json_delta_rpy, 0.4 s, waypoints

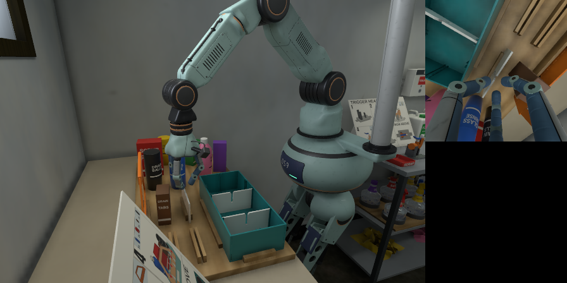R 523 120 117, 0 0 -100, 100 -1 0, 22, tips 0 -19 147, 16 10 147, -17 10 146. Base. Camera 616 726 455, -27 -90 -33, -96 29 0

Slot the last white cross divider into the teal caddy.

{"arm": {"position": {"x": 0.3, "y": 0.5, "z": -43.6}, "rotation": {"roll": -0.5, "pitch": 0.0, "yaw": 0.0}, "thumb": {"thumb_x": 0.0, "thumb_y": 0.1, "thumb_z": 0.0}, "index": {"index_x": 0.3, "index_y": 0.1, "index_z": 0.1}, "middle": {"middle_x": -0.1, "middle_y": 0.0, "middle_z": 0.0}}, "base": {"forward": -0.1, "left": -0.2, "turn_left": 0.0}}
